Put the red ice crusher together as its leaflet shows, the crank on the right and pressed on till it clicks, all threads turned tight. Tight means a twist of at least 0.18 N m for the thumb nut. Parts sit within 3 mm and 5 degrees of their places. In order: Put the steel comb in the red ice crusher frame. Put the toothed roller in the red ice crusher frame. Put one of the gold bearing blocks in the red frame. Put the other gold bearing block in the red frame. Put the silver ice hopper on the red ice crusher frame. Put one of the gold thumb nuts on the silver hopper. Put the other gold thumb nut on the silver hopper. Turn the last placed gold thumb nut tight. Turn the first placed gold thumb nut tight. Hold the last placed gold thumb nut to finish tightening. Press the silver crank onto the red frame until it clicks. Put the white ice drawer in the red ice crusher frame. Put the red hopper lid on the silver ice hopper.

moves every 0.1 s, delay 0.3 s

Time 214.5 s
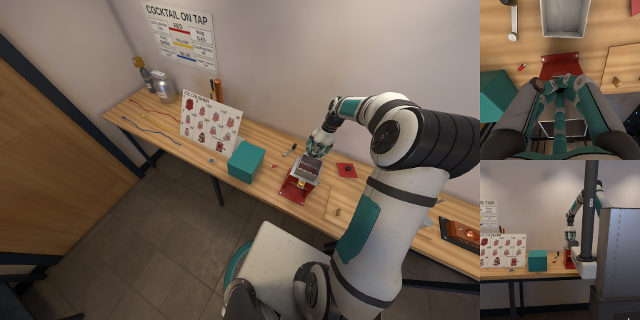C556 R593660367492599487496486401012t500486648i514491647m509511646r491511646l485493648e573549289

R501470498503458506500
R501478499502470504500
R501491499501487502500
hold
R500499498500500500500
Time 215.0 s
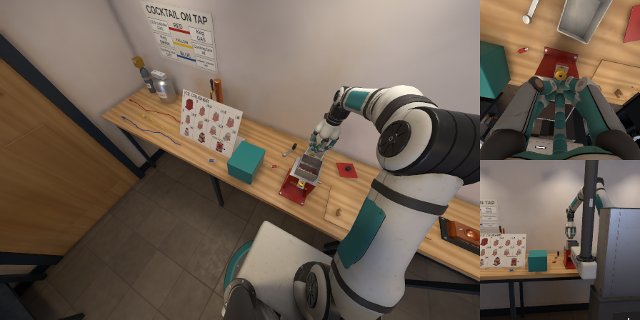C556 R593647367492599487548492413012t500486647i514496646m508511646r492511646l486496647e572545285

R500499498t500499500i515495506m501501500r499501500l485495505
R500499498500496500500t500495500i571477501m503504500r497504500l429477501
R500500499501491501500t500492500i591470486m505507500r495507500l409470486
R500500499502483502500t500490500m506509500r494509500
R500500498502475503500i541486477l461487479
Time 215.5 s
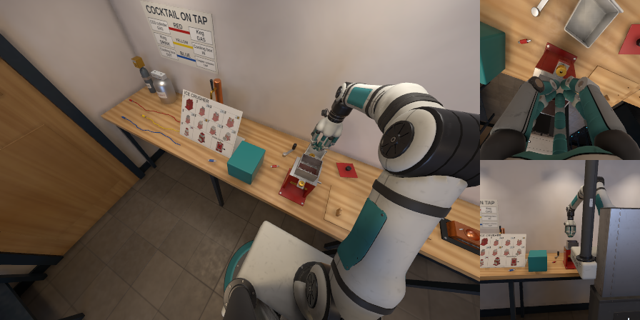C556 R593646367493599487553493416013t500485647i522493650m508511646r492511646l478493650e572545285

R500500497502471504500i517494487r497504501l484495488
R500501497503470504500t500498500i509497493l491497492
R501501498503469504500
R501501498502469504500
R500501498502470504500
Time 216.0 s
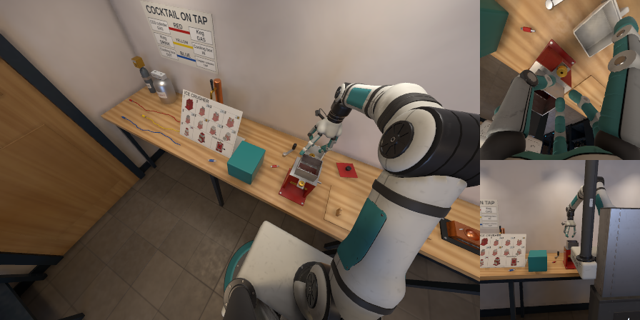C556 R593647367493599487582498444034t500475647i610464631m515520646r485520646l391464633e572545284

R500500498503471504500
R500499498502477503500i502500498
R501500498501484502500
R500500498501491501500
Ri503499497
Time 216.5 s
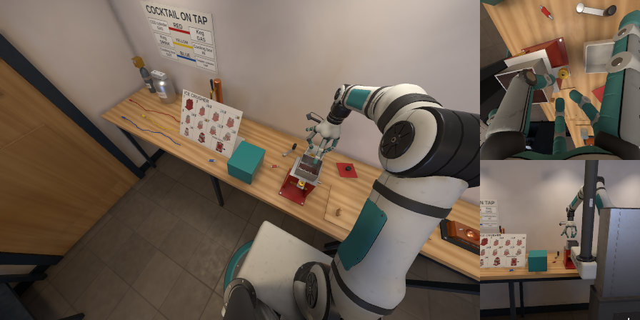C556 R593648366493599488600506495036t500474647i611464631m515521646r485521647l387463629e572544284

hold
hold
R501505499
R501512499
R501522499
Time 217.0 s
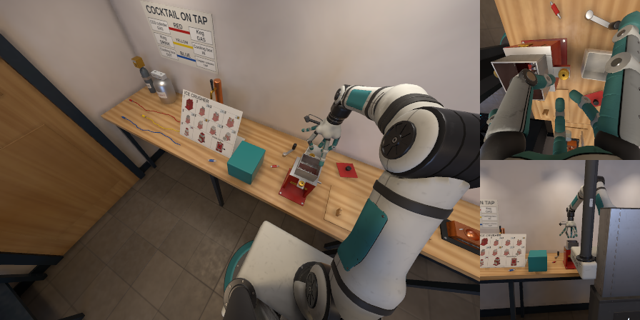C556 R593648366494599488600507507036t500474647i611464631m515521646r485521647l387463629e572544284

R501527499
R500527498
R500521499
R500513499
R501507498
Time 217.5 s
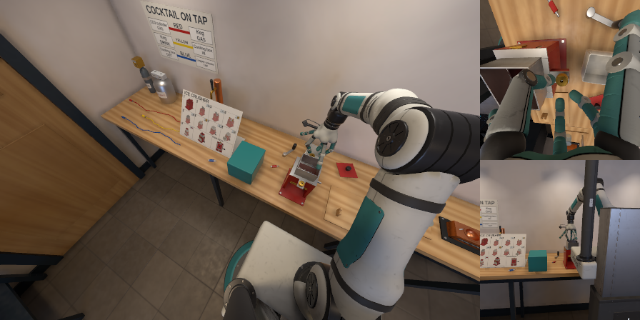C556 R593658366493599487600507506036t500474647i612464630m515521646r485521647l387463629e573548288

hold
R500500499
R500499499
hold
Rt500502500i501500499m500499500r501498500
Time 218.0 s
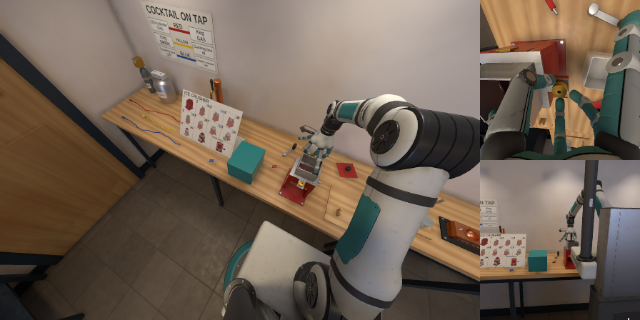C556 R593664366493599488600507506036t500474647i612464630m515521646r485521647l387463629e573549290

Rt500505500m497496500r503495500
Rt500508500m495493500r505493500
Rt500510500i502499498m494491500r504495499
Rt500500499i502499498m497496500r504495499
Rt500502498m499499499r501499499
Rt500516491i499500500m492489492r508489493l503501503
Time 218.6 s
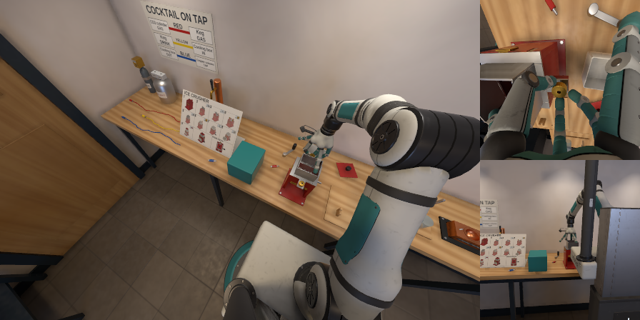C556 R593664366493599488600507506025t500479647i611464631m512517647r488516647l387463629e573549290

Rt500529481i497501503m486480484r515480484l506502505
Rt500537471i494502505m481473476r520473476l506502505
R501499498500504500500i494502505l506502505
R501498498499509499500t500535472i494502505m481475477l506502505
R501498498499513498500i494502504l506502505
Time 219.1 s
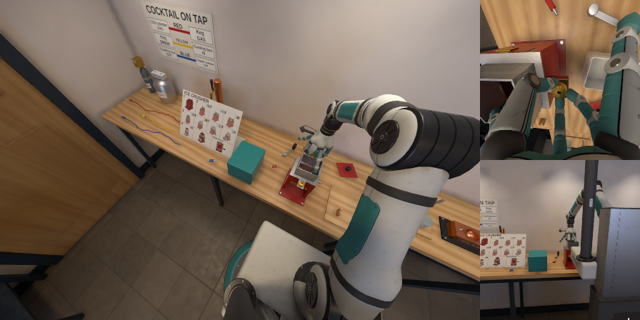C556 R593664366493599488600507506019t500482646i608465634m510513646r490514646l392465633e573549289

R501498498499515498500i496501503l506502504
R501498498499516498500i497501502m479476477r518473476l506502504
R501498499499516498500i496501502r516473477l506502504
R501498499499516498500i498501501l507502504
R501498499499516498500i498501501r514472477l506502503
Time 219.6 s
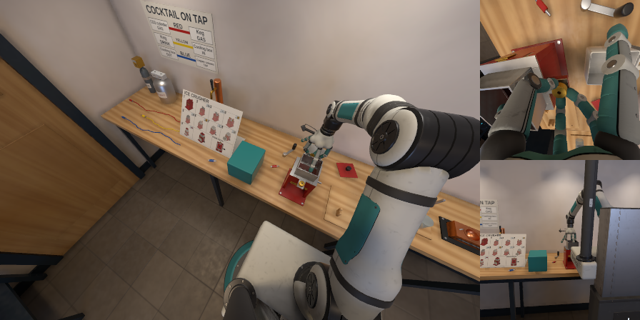C556 R593664366494599487599505486018t500482646i601467639m512512646r493514646l400467639e573549289

R501498499500514498500i496501502m478477476
R501498499500511499500l504501502
R501498499500507499500i496501502l503501501
Ri496501502m478477477r513471477
hold
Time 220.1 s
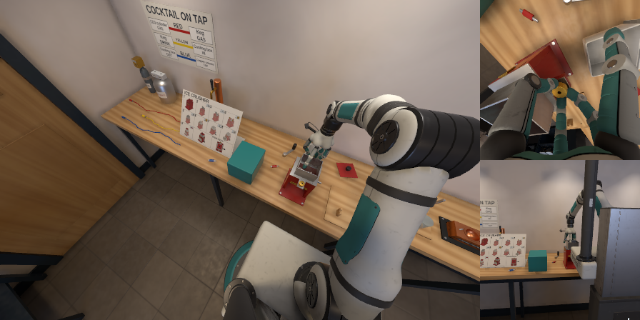C556 R593664366493599488592501460018t500482646i595469642m512512645r493514646l408470644e573549289

hold
Rt500519488m488487490r508484490
Rt500501500i501500499m500499500r501500500
Rt500499500m501500500r500501500
Rm501500500
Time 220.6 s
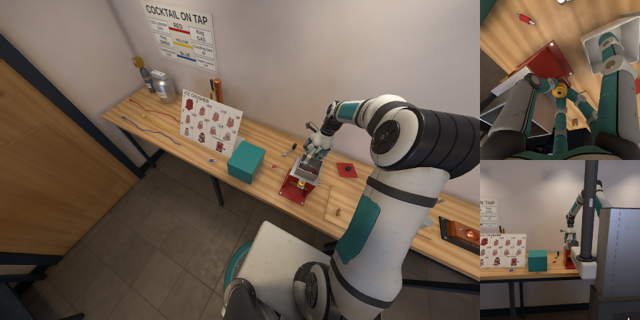C556 R593664366493599488590501456019t500481646i591470644m511513646r492515646l411471645e573549289

Rt500500499m500500499r500500499
Rt500500499m500501499r500500499
Rt500499499m501502499r499502499
Rt500499499
Rr499501500
hold
R500499499500496501500t500500501i507498497m501502501r498501501l492497496
R500499499501488502500i514496492r497501501l487496493
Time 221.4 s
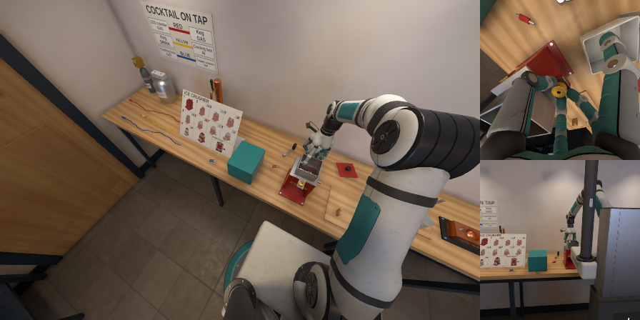C556 R593664366494599488590500456026t500478645i592470643m513515645r491518646l411471645e573549289

R501499499501479503500i515495490m500503501r497501501l483495490
R501499499502474503500t500499500r497501500l485496490
R500499499502474503500t500499500i507498494l489497492
R500499498502477503500i505498496
R500499498501483502500l497499497
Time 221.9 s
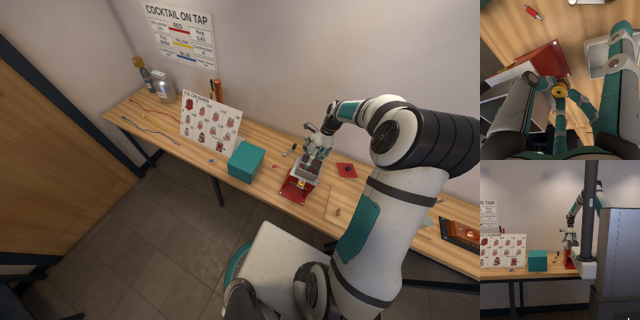C556 R593664366493599488598504482029t500477646i607465634m514518646r488519647l394466635e573549290

Ri502499498l497499497
hold
R501499499i502499498
hold
Rt500503500m499498500r501498500l498499498
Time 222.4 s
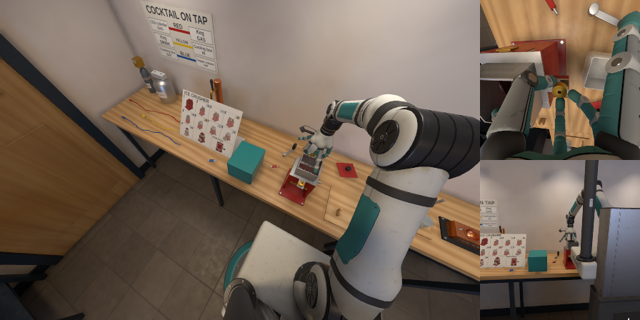C556 R593664366494599487600507506030t500477646i612463630m513518646r486519646l389464631e573549290

Rt500506500i501500499m497495500r503495500
Rt500507500m495493500r505492500
Rt500499500m497497500r503496500
Rm500501500r503496500
Rt500516491i500500499m493490493r507490493l501500501
Rt500530481i498501502m486480485r514481485l503501503
Rt500532478i494502505m484478482r515480482l507502506
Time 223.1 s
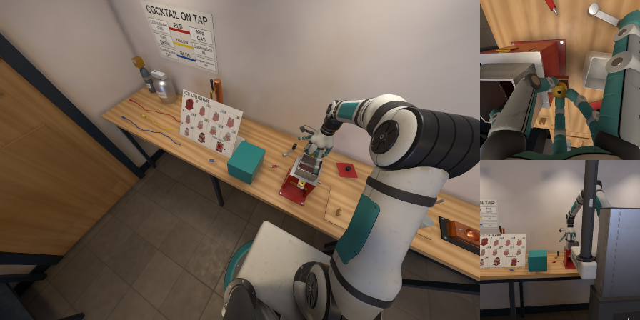C556 R593664366494599487600507506022t500479647i611464631m511515647r489515647l388464630e573549290

R500499499500502500500t500528482i494502505m487481486r513481485l508503506
R500498499500506500500t500528481i494502505m487480485r513481484l507502506
R501498499500511499500t500529481i494502504r513480484l506502505
R501499499499514498500t500529480i496501503m486479484r513479483l506502504
R500498499499516498500t500532477i497501502m483477481r514476481l504501503
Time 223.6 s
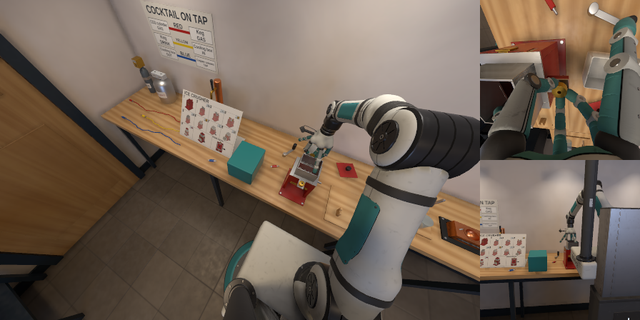C556 R593664366493599487600507502018t500481646i604466637m510513646r491514646l396466637e573549290

R500498499499516498500t500535473i497501502m481475478r515474478l501500501
R501499499499516498500t500536472i498501501m480475477r515473477
R501498500499516498500i498501501r514472477
R501498500499516498500i498501501m479475476
R501498500500514498500i497501502
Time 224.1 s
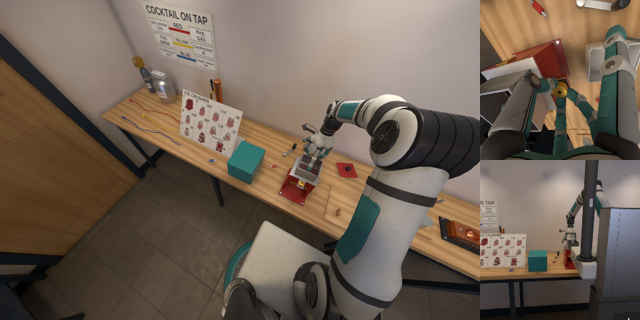C556 R593664366493599487598504478018t500482646i598468641m511512646r493514646l402468641e573549290

R501498500500510499500i496501502r513471477
R501498500500505499500
hold
Rt501535472i498501501m478475476
hold
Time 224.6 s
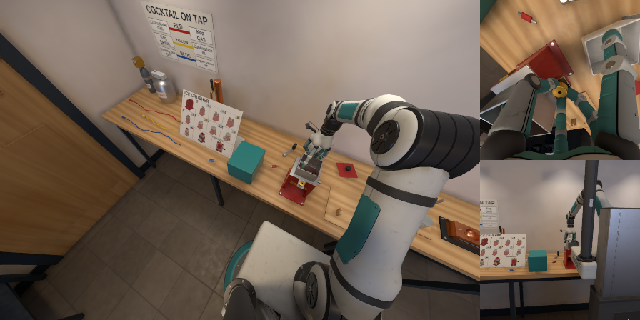C556 R593664366493599487590501457018t500482646i593470643m512512646r493514646l402468641e573549290

R500499499500500500500
Rt501535472i498500501r512470476
Rt501535473
Rt501535473
R500499499500500500500t501535473r511470477
Rt501535473m477476476
Rt502535473r511470476
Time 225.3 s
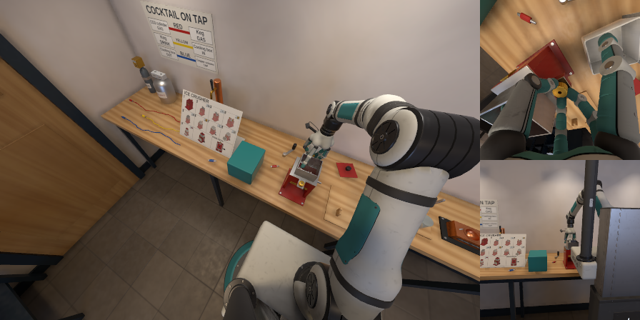C556 R593664366493599487591501458018t500482646i591470645m512513646r493514646l402468641e573549290

Rt502535473
Rt501526482m483482484r510478484l499500499
Rt500508496m495494496r503493496l499500500
Rt500499500m501500500r499500500
Rr499500500
Rt500499500m500500499l499500500
Rr499500499l501500501
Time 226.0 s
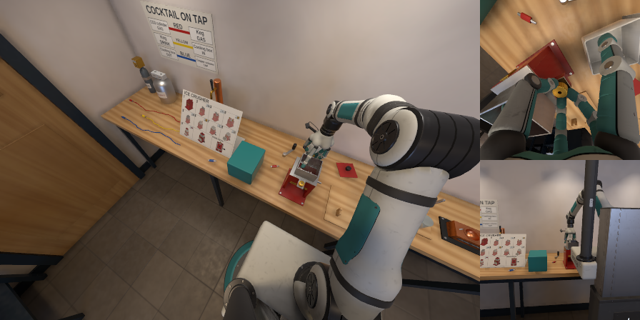C556 R593664366493599488591501458020t500482646i590470645m512514646r493516646l403468642e573549290

Rt500498499m501502499r498501499l501500500
Rt500497499m501502500r498501499
Rm501502500
Rt500500501m500501500l501500501
Ri509497495m500501501r498501501l496499497
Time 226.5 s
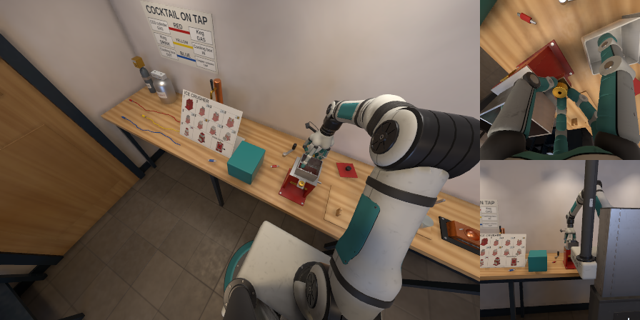C556 R593664366493599487591501458026t500478646i590470645m514516646r491518646l403468642e573549290

Rt500500501i513496492m500502501r497501501l489497492
Ri513496492r497501501l490497493
Ri511497492l489497491
Ri509497492m500501500l494498494
R501497498i507498494r499500500l496499496
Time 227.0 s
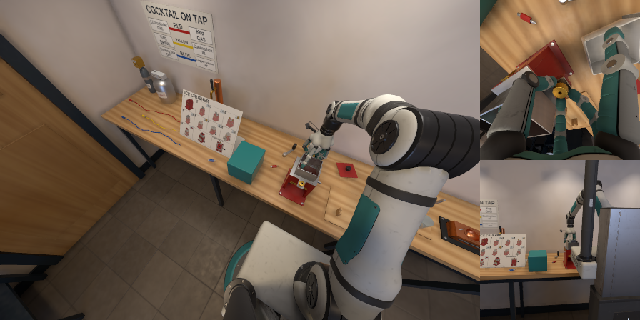C556 R593664366493599487591501458029t500477647i602467638m514518647r488519646l394466635e573549290

R501492499500501500500l498499498
R502483500
R501469500i503499497
R501460499l496499496
R500463498
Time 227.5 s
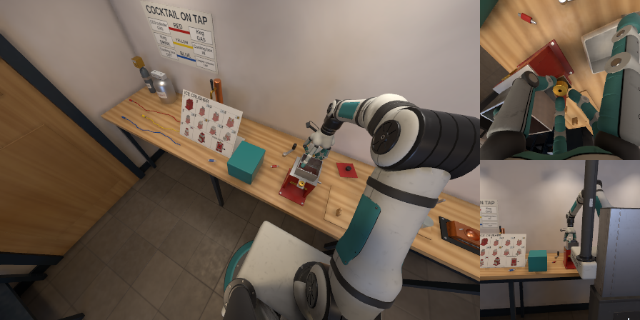C556 R593661366493599487590501457030t500477647i611464631m514519647r487519646l392465634e573548288

R500473498500501500500i502499498
R501486499
hold
Ri501500499
R500499498
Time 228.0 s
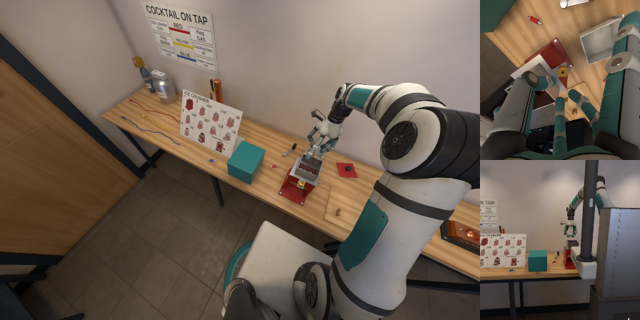C556 R593645366493599488590501456030t500477647i612463630m514519647r486519646l392465634e572544283

hold
hold
hold
R500499498i502499498
hold
hold
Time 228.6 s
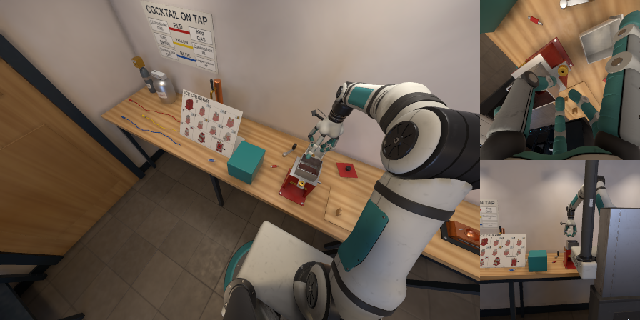C556 R593645366493599488590501456030t500477647i612463630m514519647r486519646l392465634e571544283

R500499497
R496499491501500499500t500497500m501502500r498502500
R491499483503501498500
R484498470506502497500m501502500
R478498457508503496500
R472499447509504495500
R470501444509504495500l496498497
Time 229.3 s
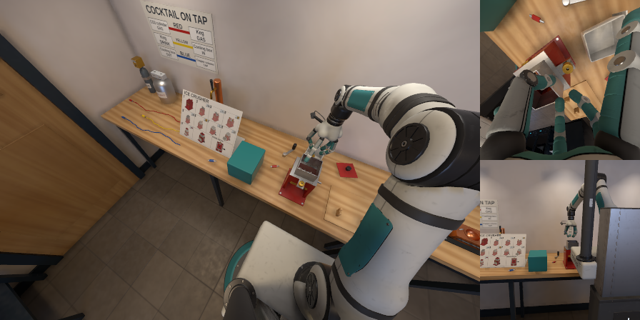C556 R589646359496600492589500455035t500474647i613463629m515520647r485520646l392465634e568539275

R471503447509504495500
R475505453508504496500l496499496
R482505464506503497500l497499497
R489503477503501498500
R495501489
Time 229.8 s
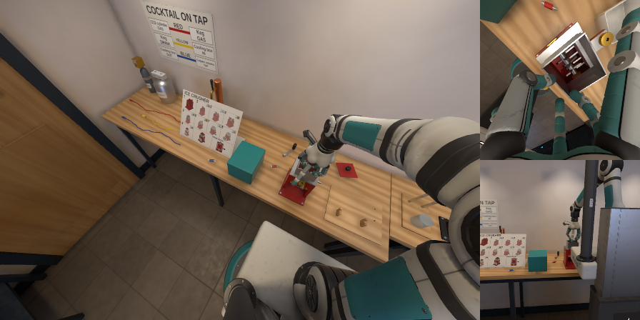C556 R575647334505599509586500448036t500474647i613463629m515521647r485521646l389464631e559528244

R499500496500500500500
hold
hold
hold
hold
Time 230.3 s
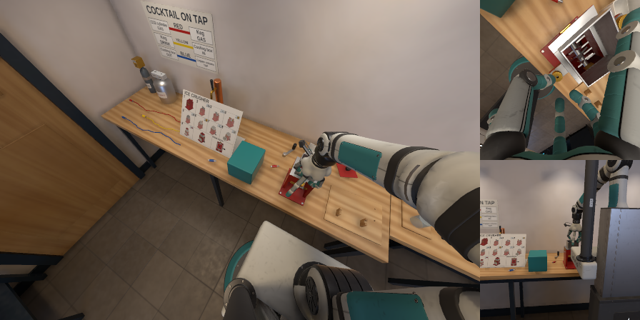C556 R572648327507599512585500447036t500474647i613463629m515521647r485521646l388463629e558527237

R501500500
hold
R501499500
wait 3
R501506499
R501513499
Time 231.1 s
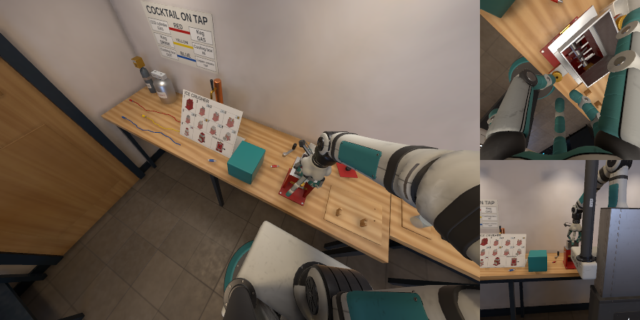C556 R572648328507599512585500447036t500474647i613463629m515521647r485521646l388463629e558527237

R501522499
R501527499
R500527499
R500521499
R501514499
